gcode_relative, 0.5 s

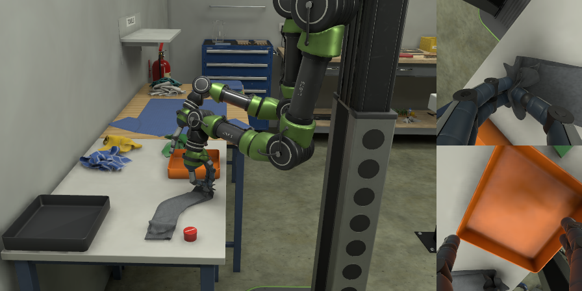R 440 -263 106, 0 0 -100, -80 -60 0, 126, tips 0 -75 145, 12 74 147, -12 74 146. L 364 -66 46, -30 -23 -93, 74 56 -38, 0, tips 0 9 145, 12 -4 146, -12 -5 147. Base. Camera 319 1194 686, 0 -93 -37, -100 -1 1

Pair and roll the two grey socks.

T2 G91 G1 X13.9 Y10.9 Z5.1 A-9.8 B12.9 C-1.2 S0.0
